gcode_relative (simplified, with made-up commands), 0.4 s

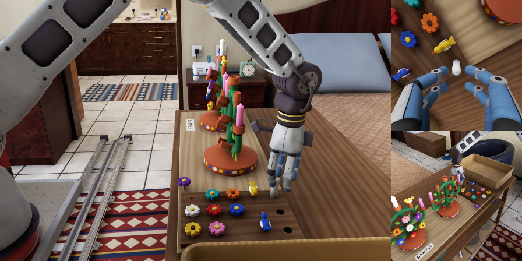R 883 192 85, 0 0 -100, 50 87 0, 30, tips 18 -23 146, 18 23 146, -18 24 146, -18 -24 146. Base. Camera 652 -433 512, 3 90 -42, 100 -4 -1

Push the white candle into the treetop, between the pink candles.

G91 G1 X0.7 Y0.2 Z-10.9 A0.0 B-0.4 C0.0 S30.5
